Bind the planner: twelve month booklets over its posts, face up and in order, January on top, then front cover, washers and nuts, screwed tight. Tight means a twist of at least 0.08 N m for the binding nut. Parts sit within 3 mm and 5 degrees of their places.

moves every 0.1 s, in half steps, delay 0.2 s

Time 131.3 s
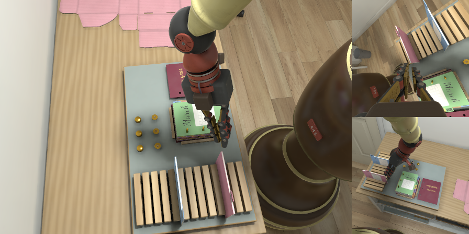C564 R529655308527591468409535521008e572505331

R509482453516476522500
R509482453516474522500
R509486455518474523500
R509490455518476523500
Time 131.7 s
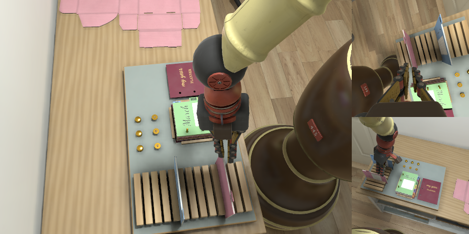C564 R530652297516598485402517506008e582499321

R507496458515478520500
R506516474509486511500
R502530490502494506500
R501524502
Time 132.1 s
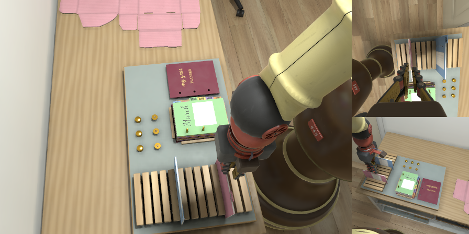C564 R532651288502600500401502490008e587498313

hold
hold
hold
hold
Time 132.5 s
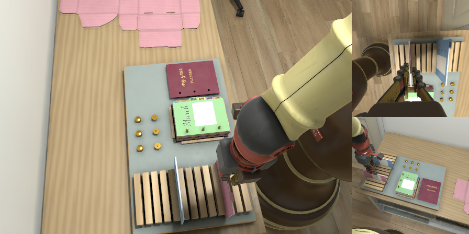C564 R532656287501600500401501489008e585500312

hold
R500498504
hold
R500498504
